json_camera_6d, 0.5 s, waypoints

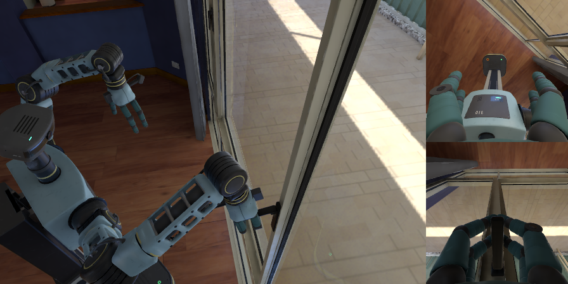R 93 196 699, 31 61 73, -14 -73 67, 0, tips 19 -5 127, 19 6 128, -19 6 128, -19 -5 127. L -283 -83 923, 4 67 74, 70 51 -50, 112, tips 19 66 131, 19 -66 131, -19 -66 131, -19 66 131. Camera 2015, -5 -67 -74
{"right": {"position": [0.093, 0.196, 0.699], "rotation": [-0.939, 0.312, 0.143, -0.140, -0.731, 0.668], "gripper": 0.000, "thumb": [0.019, -0.005, 0.127], "index": [0.019, 0.006, 0.128], "middle": [-0.019, 0.006, 0.128], "ring": [-0.019, -0.005, 0.127]}, "left": {"position": [-0.283, -0.083, 0.923], "rotation": [0.708, -0.544, 0.450, 0.705, 0.505, -0.498], "gripper": 0.112, "thumb": [0.019, 0.066, 0.131], "index": [0.019, -0.066, 0.131], "middle": [-0.019, -0.066, 0.131], "ring": [-0.019, 0.066, 0.131]}}

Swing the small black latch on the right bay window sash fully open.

{"right": {"position": [0.093, 0.196, 0.700], "rotation": [-0.936, 0.318, 0.150, -0.142, -0.731, 0.667], "gripper": 0.000, "thumb": [0.019, -0.001, 0.123], "index": [0.019, -0.006, 0.119], "middle": [-0.019, -0.006, 0.119], "ring": [-0.019, 0.006, 0.119]}, "left": {"position": [-0.285, -0.084, 0.923], "rotation": [0.709, -0.544, 0.449, 0.704, 0.505, -0.499], "gripper": 0.112, "thumb": [0.019, 0.066, 0.131], "index": [0.019, -0.066, 0.131], "middle": [-0.019, -0.066, 0.131], "ring": [-0.019, 0.066, 0.131]}}
